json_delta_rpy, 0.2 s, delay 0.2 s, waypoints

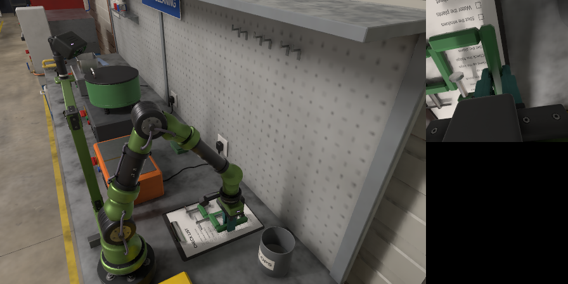R 340 -41 64, 0 -1 -100, -5 -100 1, 18. Camera -38 -599 826, 41 73 -54, 88 -48 1

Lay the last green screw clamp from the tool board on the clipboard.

{"arm": {"position": {"x": -1.5, "y": -0.4, "z": -20.4}, "rotation": {"roll": 0.8, "pitch": -0.4, "yaw": -0.2}, "grip": 0.00}}
